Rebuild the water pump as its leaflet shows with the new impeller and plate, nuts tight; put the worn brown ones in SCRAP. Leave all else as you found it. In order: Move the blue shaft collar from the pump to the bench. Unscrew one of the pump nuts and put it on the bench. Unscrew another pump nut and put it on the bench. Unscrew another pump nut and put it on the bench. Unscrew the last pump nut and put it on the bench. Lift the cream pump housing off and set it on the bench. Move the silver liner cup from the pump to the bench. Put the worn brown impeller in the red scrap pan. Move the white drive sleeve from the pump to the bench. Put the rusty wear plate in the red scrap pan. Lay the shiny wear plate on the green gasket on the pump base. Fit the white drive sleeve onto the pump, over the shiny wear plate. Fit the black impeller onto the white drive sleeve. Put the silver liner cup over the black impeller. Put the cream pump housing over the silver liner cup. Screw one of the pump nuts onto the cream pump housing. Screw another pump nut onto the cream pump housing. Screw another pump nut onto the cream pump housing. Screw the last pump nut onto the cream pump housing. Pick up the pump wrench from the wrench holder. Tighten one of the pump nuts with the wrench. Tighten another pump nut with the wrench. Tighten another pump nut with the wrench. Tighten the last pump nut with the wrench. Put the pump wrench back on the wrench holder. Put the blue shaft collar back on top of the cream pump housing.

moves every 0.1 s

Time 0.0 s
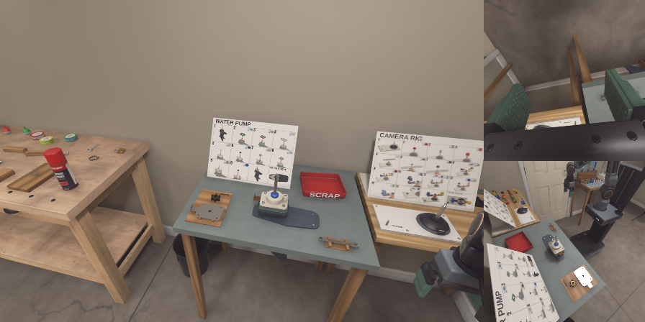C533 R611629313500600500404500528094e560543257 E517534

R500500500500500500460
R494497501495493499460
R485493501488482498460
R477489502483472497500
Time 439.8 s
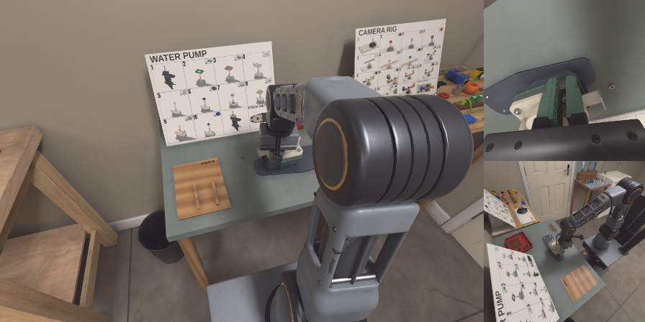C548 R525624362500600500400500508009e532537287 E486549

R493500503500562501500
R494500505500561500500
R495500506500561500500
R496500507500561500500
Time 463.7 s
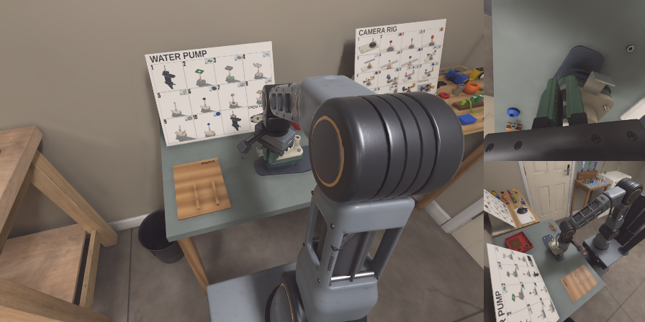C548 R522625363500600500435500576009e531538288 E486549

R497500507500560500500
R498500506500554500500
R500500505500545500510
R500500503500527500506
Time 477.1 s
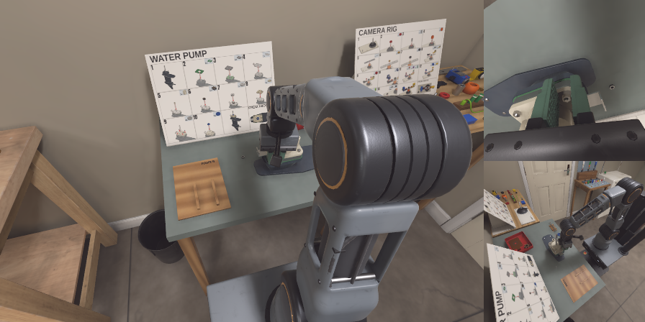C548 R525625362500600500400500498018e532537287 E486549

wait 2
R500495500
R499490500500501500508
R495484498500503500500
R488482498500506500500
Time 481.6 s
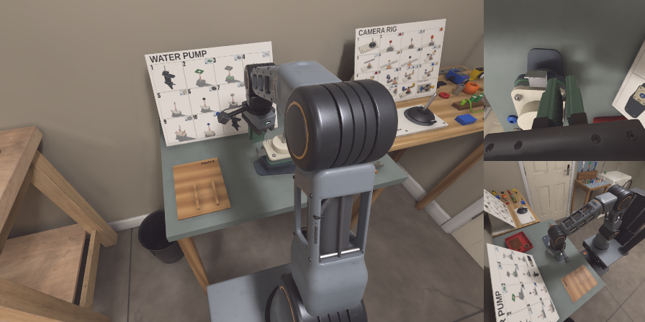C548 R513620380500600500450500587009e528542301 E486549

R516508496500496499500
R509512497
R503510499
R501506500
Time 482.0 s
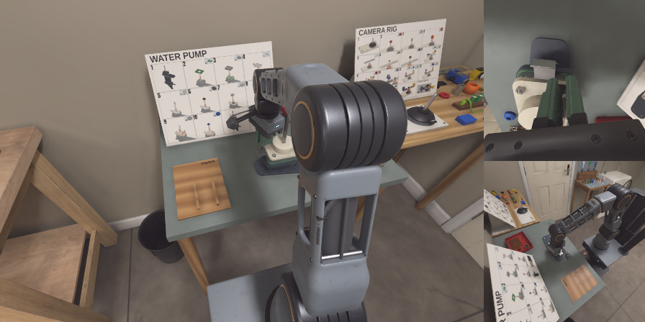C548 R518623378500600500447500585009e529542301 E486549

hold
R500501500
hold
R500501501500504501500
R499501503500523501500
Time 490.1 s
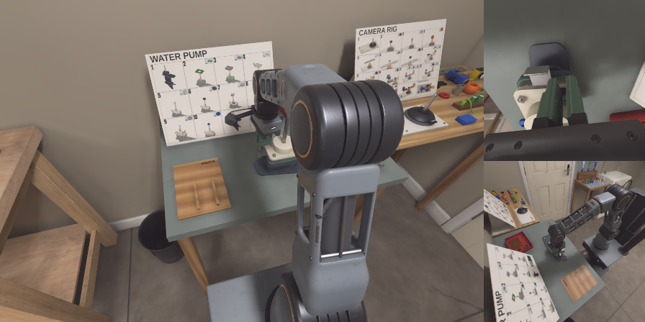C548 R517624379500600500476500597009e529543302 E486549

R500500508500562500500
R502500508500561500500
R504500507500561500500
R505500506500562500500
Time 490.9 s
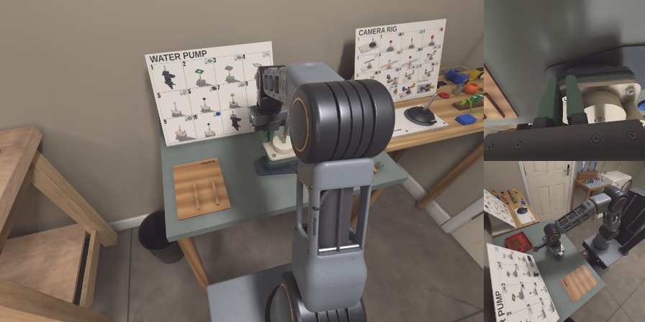C548 R520624384500600500596500528009e530544306 E486549

R501500500
R500500500500500500500
hold
hold
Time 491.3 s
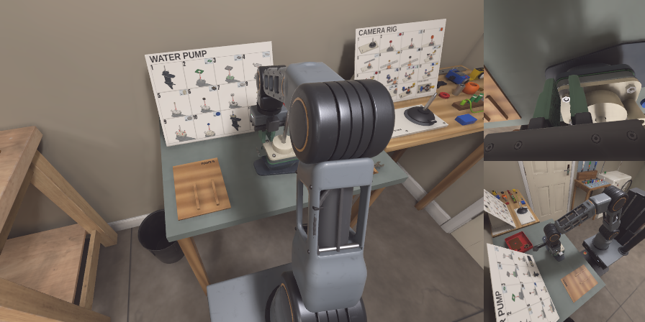C548 R520624384500600500596500527015e529544306 E486549

R499500499500486500500
R496500497500463500500
R494500496500445500500
R494500495500439500500
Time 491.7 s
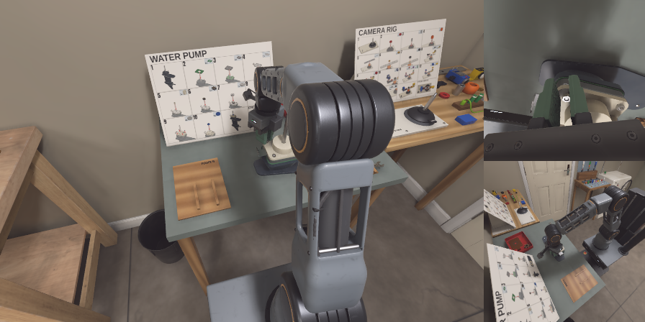C548 R518624383500600500566500575015e529544305 E486549

R496500494500439500500
R498500493500439500500
R500500493500439500500
R501499493500439500500
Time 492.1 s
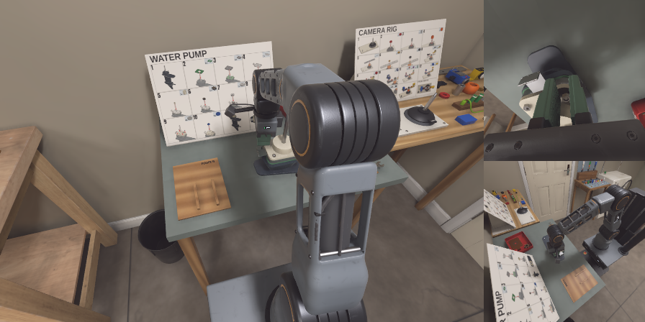C548 R518624380500600500484500599015e529543303 E486549

R502500493500442500500
R503500494500449500500
R502500496500464500485
R501500498500483500500
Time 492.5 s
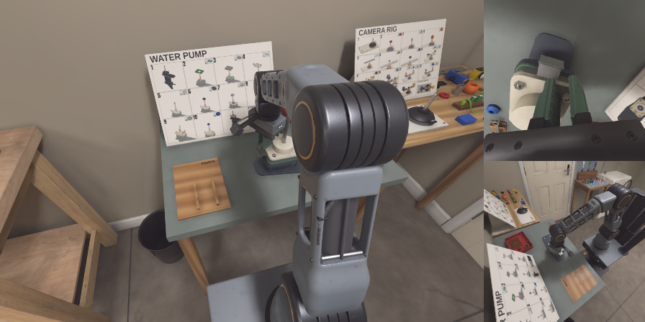C548 R518624378500600500429500570015e529542301 E486549

hold
hold
hold
hold
R499500502500513500500
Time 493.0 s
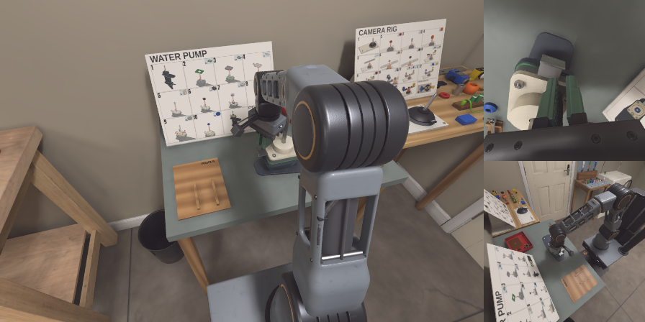C548 R518624378500600500428500569009e529542301 E486549

R498500504500537500500
R497500507500555500500
R498500508500561500500
R500500508500561500500
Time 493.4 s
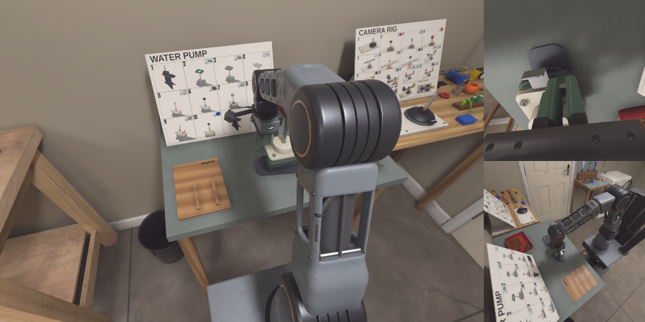C548 R517624380500600499487501599009e529543303 E486549

R502500508501561500500
R504500507501561500500
R505500506501561500500
R506500505500557500500
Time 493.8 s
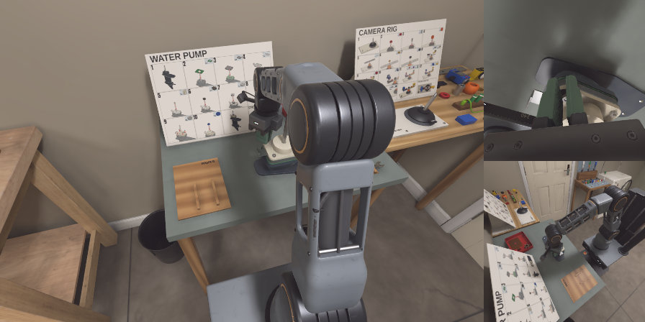C548 R518624383500600500569500573009e529544305 E486549

R506500503500551500500
R505500502500536500500
R502500501500517499500
R501500500500505499500
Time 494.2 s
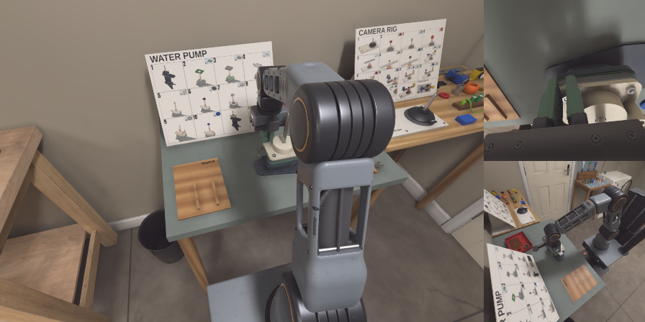C548 R520624384500600500596500528009e529544306 E486549

hold
hold
R500500500500499500510
R500500500500499500506
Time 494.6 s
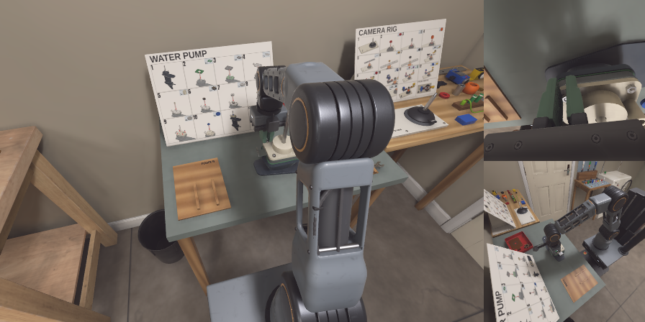C548 R520624384500600500596500528009e529544306 E486549

hold
hold
hold
hold
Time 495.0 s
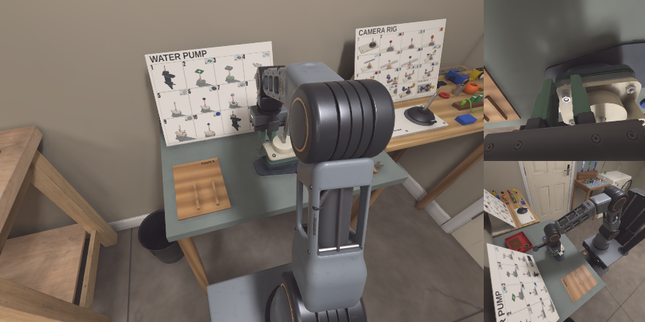C548 R520624384500600500596500528019e529544306 E486549

R499500499500487500500
R496500497500463500500
R494500496500446500500
R494499495500440500500
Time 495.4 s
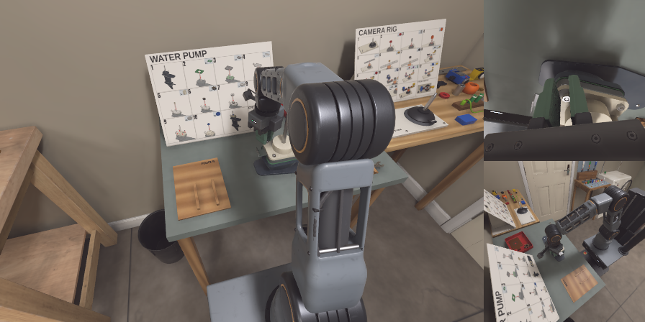C548 R518624383500600500567500574015e529544305 E486549

R496500494500439500500
R498500493500438500500
R500500493500438500500
R501499493500439500500
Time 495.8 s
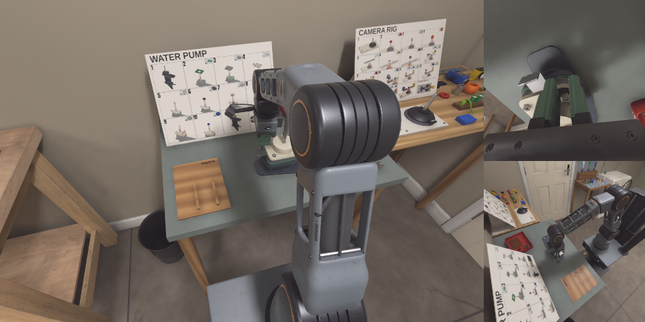C548 R518624380500600500484500599015e529543303 E486549

R502500493500443500500
R503500494500449500500
R503500496500464500485
R501500499500483500500
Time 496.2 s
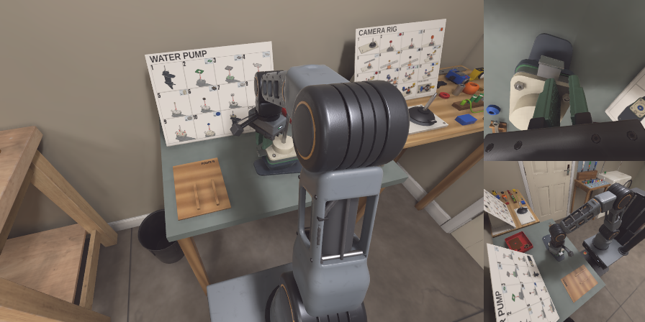C548 R518624378500600500429500570015e529542301 E486549

hold
hold
R500500500500500500500
hold
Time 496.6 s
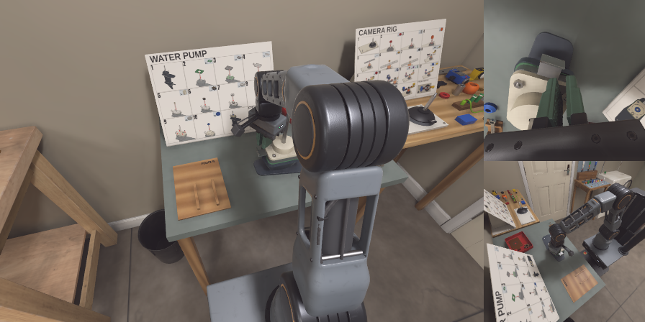C548 R518624378500600500428500569009e529542301 E486549

R499500501500513500500
R497500504500537500500
R497500506500555500500
R498500507500560500500
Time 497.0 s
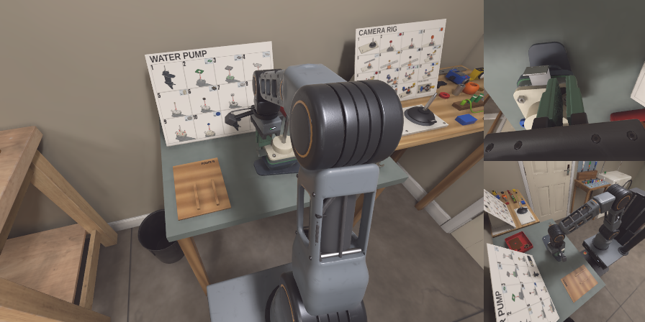C548 R518624379500600500476500597009e529543302 E486549

R499500508500561500500
R501500508500561500500
R503500507501561500500
R504500507501562500500
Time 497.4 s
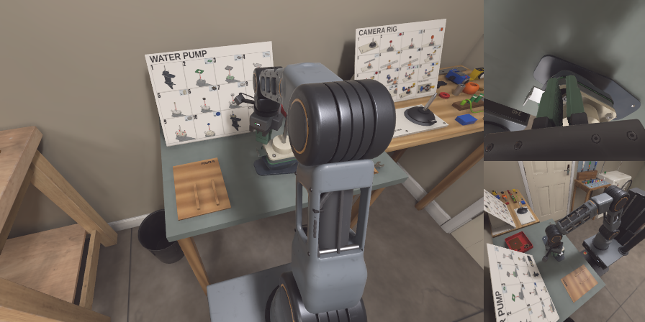C548 R518624382500600500560500580009e529544305 E486549

R505500505501558500500
R505500504500550500500
R504500502500535500510
R502500501500517500506
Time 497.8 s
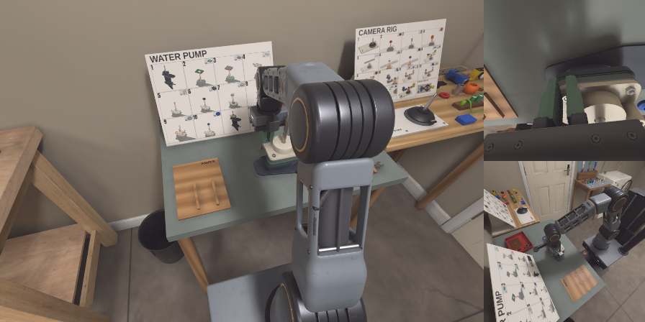C548 R520624384500600500596500529009e529544306 E486549

R501500501500505500500
hold
hold
hold
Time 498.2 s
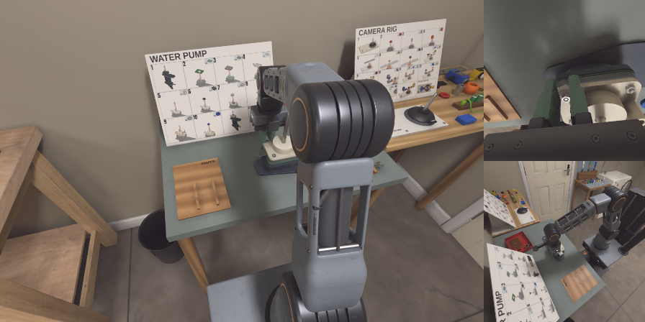C548 R520624384500600500596500527015e529545306 E486549

R498500499500486500500
R496500497500463500500
R494500496500446500500
R495500495501439500500
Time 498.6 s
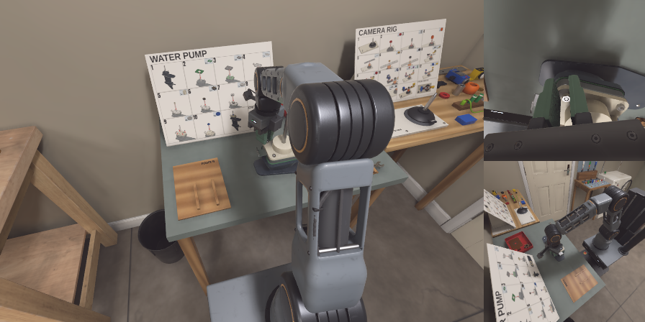C548 R518624383500600500567500575015e529544305 E486549

R496500494500438500500
R498500493500439500500
R499500493500439500500
R501499493500439500500
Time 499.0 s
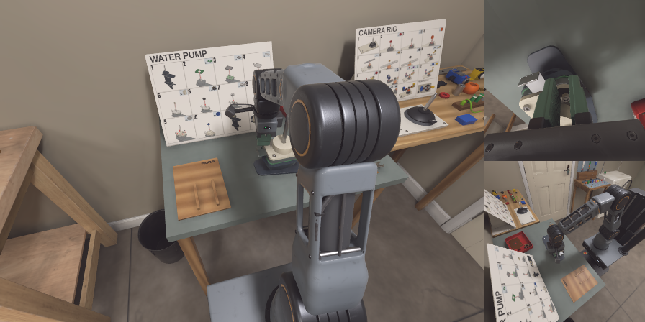C548 R517624380500600500484500599015e529543303 E486549

R502500493500443500500
R503500494500449500500
R502500496500464500485
R501500498500482500500
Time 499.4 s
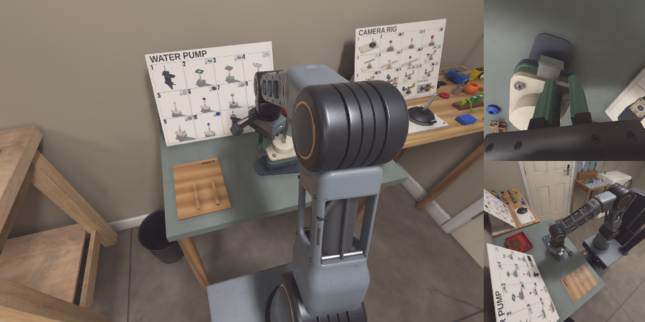C548 R518624378500600500429500570015e529542301 E486549

hold
hold
hold
hold
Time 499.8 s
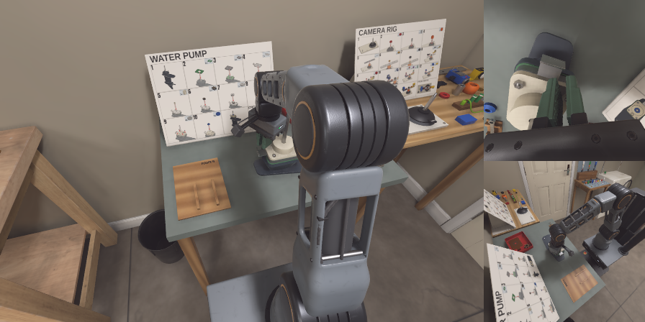C548 R518624378500600500428500569009e529542301 E486549

R499500502500514500500
R498500504500537500500
R497500506500555500500
R498500508500561500500
